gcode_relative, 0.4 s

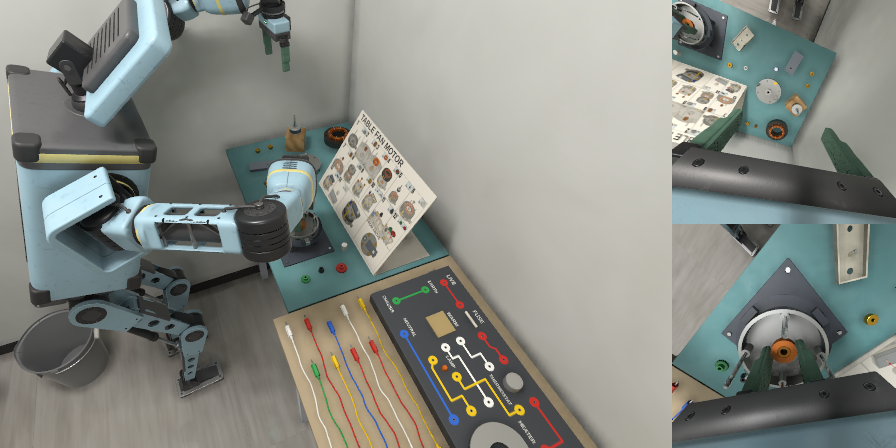R 478 -240 926, 0 -1 -100, 62 79 -1, 33. L 598 112 1247, 0 0 -100, 0 100 0, 110. Base. Camera 159 -947 1794, 35 56 -75, 86 -51 3

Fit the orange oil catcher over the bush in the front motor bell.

T1 G91 G1 X0.1 Y0.0 Z1.9 A0.0 B0.0 C0.0 S47.7
